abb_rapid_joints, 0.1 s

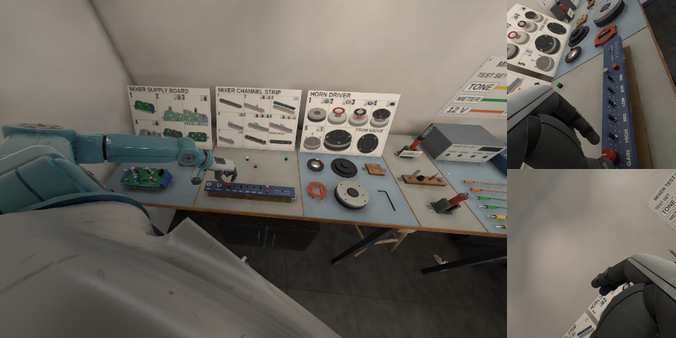R joints 9 44 20 106 121 -59 37, 438 -300 448, 0 100 10, 100 0 2, 96, tips 15 -12 123, 21 106 124, 4 106 125. L joints 2 77 -33 111 65 -28 -1, 369 363 82, 0 0 -100, -86 52 0, 11, tips 15 -28 125, 15 -65 126, 7 -44 74. Torso joints 428. Base. Head 35 50. Camera 97 44 640, 53 37 -77, 57 -82 0
T_ROB_R: MoveAbsJ [9.5,43.9,20.2,105.8,121.3,-58.7,36.6], vmax, fine, tool0;
T_ROB_R: g_MoveTo 96.0;
T_ROB_R: Set_thumb [15.0,-12.0,123.1];
T_ROB_R: Set_index [21.2,105.6,124.3];
T_ROB_R: Set_middle [4.0,106.3,125.3];
T_ROB_L: MoveAbsJ [2.4,77.4,-33.1,110.7,65.1,-27.7,-1.4], vmax, fine, tool0;
T_ROB_L: g_MoveTo 10.9;
T_ROB_L: Set_thumb [15.1,-28.5,124.8];
T_ROB_L: Set_index [15.4,-65.2,125.9];
T_ROB_L: Set_middle [6.6,-43.5,73.9];
Set_torso [427.9];
Set_base [0.0,0.0,0.0];
Set_head [35.0,50.0];

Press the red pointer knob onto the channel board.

T_ROB_L: MoveAbsJ [3.5,76.9,-33.5,109.7,68.4,-28.1,-4.0], vmax, fine, tool0;
T_ROB_L: g_MoveTo 11.0;
T_ROB_L: Set_thumb [15.0,-28.6,124.8];
T_ROB_L: Set_index [15.8,-65.1,125.9];
T_ROB_L: Set_middle [6.5,-43.6,74.2];
Set_head [35.1,50.0];
